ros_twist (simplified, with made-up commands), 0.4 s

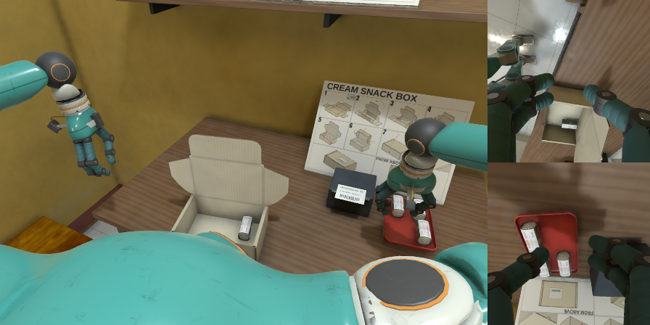R 454 -400 130, 22 -10 -97, 23 97 -4, 42, tips 0 -30 146, 12 29 147, -12 29 146. L 447 301 231, -1 -14 -99, 100 0 -1, 32, tips 0 25 145, 12 -24 146, -12 -24 146. Base. Camera -119 -118 676, 80 12 -59, 12 -99 -4

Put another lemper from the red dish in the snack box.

right_twist: {linear: {x: 0.022, y: -0.172, z: -0.001}, angular: {x: 0.08, y: -0.01, z: -0.03}}
right_gripper: {position: 0.042}
right_thumb: {thumb_x: 0.000, thumb_y: 0.000, thumb_z: 0.000}
right_index: {index_x: 0.000, index_y: 0.000, index_z: 0.000}
right_middle: {middle_x: 0.000, middle_y: 0.000, middle_z: 0.000}
left_twist: {linear: {x: 0.000, y: 0.000, z: 0.000}, angular: {x: 0.00, y: 0.00, z: 0.00}}
left_gripper: {position: 0.032}
left_thumb: {thumb_x: 0.000, thumb_y: 0.000, thumb_z: 0.000}
left_index: {index_x: 0.000, index_y: 0.000, index_z: 0.000}
left_middle: {middle_x: 0.000, middle_y: 0.000, middle_z: 0.000}
cmd_vel: {linear: {x: 0.000, y: 0.000}, angular: {z: 0.000}}
